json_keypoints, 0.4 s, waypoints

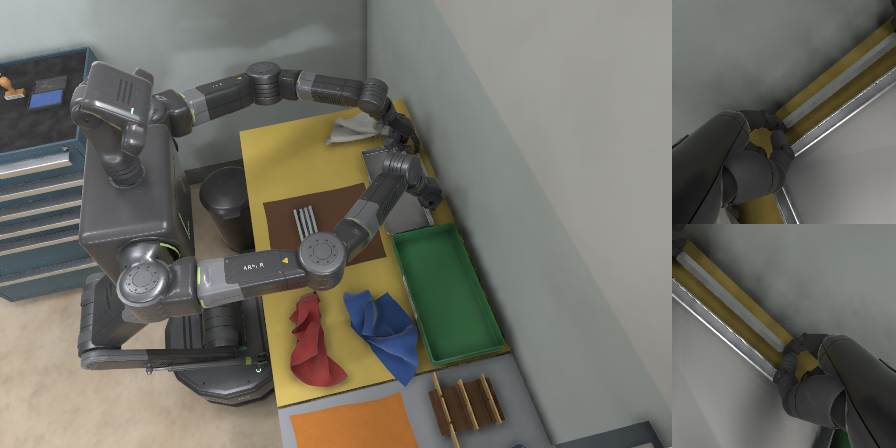R 672 -12 23, -17 -2 -98, 98 10 -17, 0, tips 33 78 95, 28 109 121, 5 40 64, -10 37 59, -22 37 55. L 674 194 22, -17 1 -99, -98 6 17, 0, tips 32 -78 95, 28 -110 121, 5 -40 64, -10 -38 58, -22 -38 55. Base. Camera 358 -621 1037, 7 51 -86, 97 -23 -6
{"right": {"points": [692.7, -9.4, 141.2, 662.2, -13.1, 24.8, 681.8, -11.1, 21.3], "thumb": [32.7, 77.8, 94.6], "index": [28.0, 109.1, 120.9], "middle": [5.5, 39.9, 63.6], "ring": [-10.0, 37.3, 59.1], "little": [-22.1, 37.3, 54.6]}, "left": {"points": [694.3, 192.5, 140.3, 663.9, 194.3, 23.7, 683.6, 193.2, 20.3], "thumb": [32.4, -78.0, 94.8], "index": [27.9, -109.5, 121.3], "middle": [5.4, -40.4, 64.4], "ring": [-9.9, -37.5, 58.4], "little": [-21.9, -37.7, 54.7]}, "base": [0.0, 0.0, 0.000]}

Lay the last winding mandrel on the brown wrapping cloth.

{"right": {"points": [692.6, -8.5, 157.2, 662.2, -12.2, 40.7, 681.8, -10.0, 37.3], "thumb": [32.8, 78.4, 94.2], "index": [31.4, 110.1, 120.7], "middle": [5.4, 40.4, 64.1], "ring": [-10.0, 37.3, 58.9], "little": [-21.9, 37.3, 54.6]}, "left": {"points": [694.8, 190.9, 156.6, 664.4, 192.9, 40.1, 684.0, 191.6, 36.7], "thumb": [32.3, -78.1, 94.6], "index": [31.9, -110.7, 121.3], "middle": [5.3, -40.2, 65.1], "ring": [-10.0, -37.6, 58.4], "little": [-21.9, -37.6, 54.9]}, "base": [0.1, 0.0, 0.000]}
